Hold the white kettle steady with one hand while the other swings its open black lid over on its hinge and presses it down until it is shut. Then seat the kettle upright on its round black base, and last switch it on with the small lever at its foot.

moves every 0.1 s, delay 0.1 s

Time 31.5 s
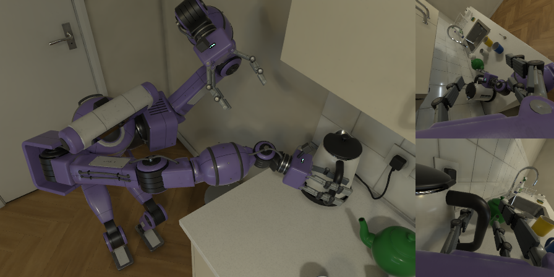C544 R601690393591516462463495407055e462685400 L524620414555556439419553476100e517648502

hold
hold
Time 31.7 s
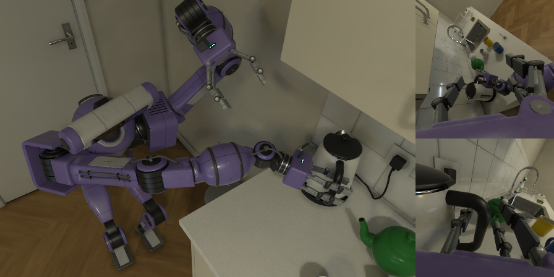C544 R601690393591516462463495407055e462685400 L524620414555556439419553476100e517648502

R500501500
R501502500
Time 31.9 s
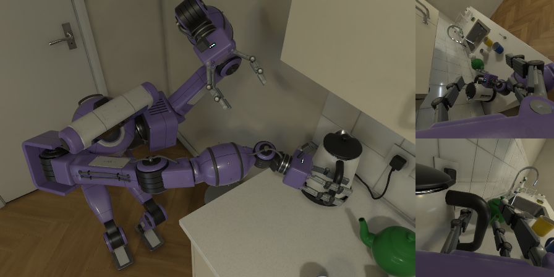C544 R601690393591516462463495407055e462685400 L524620414555556439419553476100e517648502

hold
hold
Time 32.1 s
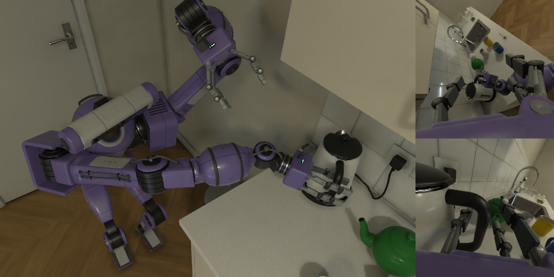C544 R602690393591516462463495407055e462685400 L524620414555556439419553476100e517648502

hold
R488497506501499501500
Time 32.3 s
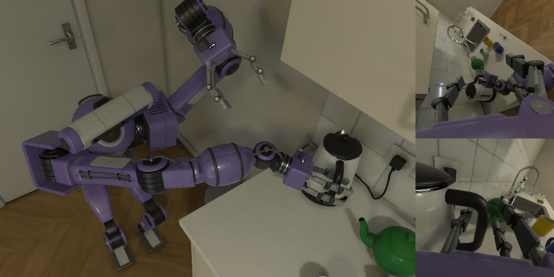C544 R602690393591516462463495407055e462686401 L524620414555556439419553476100e517648502

R474496511503499502492
R464495514506499504500
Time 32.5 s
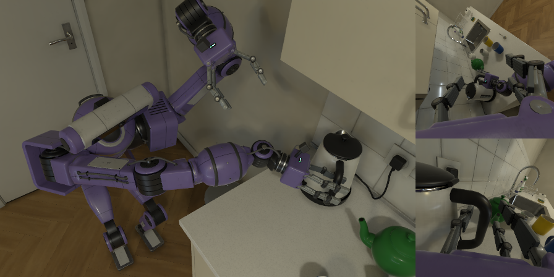C544 R596689395591518463463497407055e459682393 L525620414555556439419553476100e517648502

R460499520511499507471
R464504522516498511500
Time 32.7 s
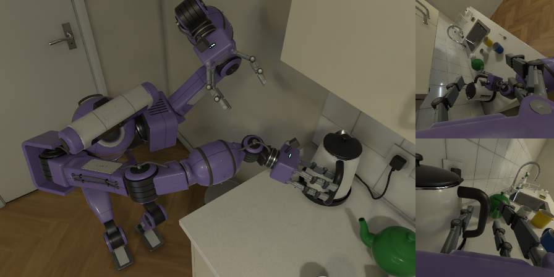C544 R587689400591525466464502407047e455678386 L524620414555556439419553476100e517648502

R471509523519497514462
R477514522521497516500
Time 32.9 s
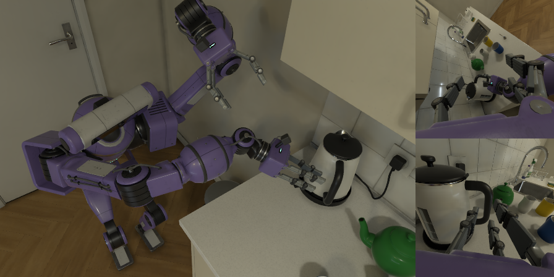C544 R580691404588538472466512407012e452676382 L524620414555556439419553476100e517648502

R482518522522497516488
R493523518520497514500
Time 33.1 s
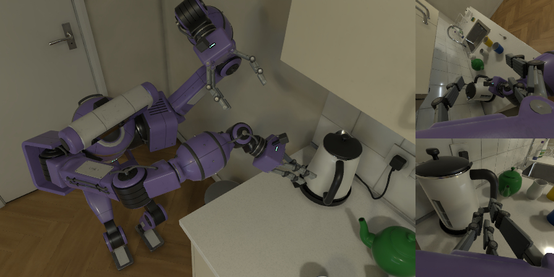C544 R576695409583552482466523409000e451676381 L524620414555556439419553476100e517648502

R504528513517498512500
R511528509513498510500
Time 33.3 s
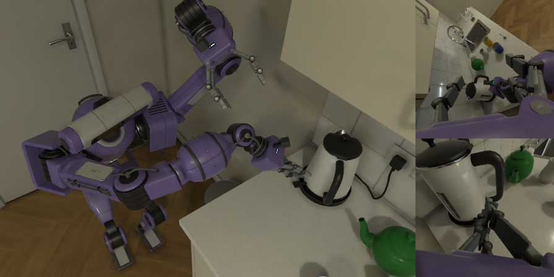C544 R576699412580559489465530411000e452678382 L524620414555556439419553476100e517648502

R512522505509498507500
R507512503505499503500
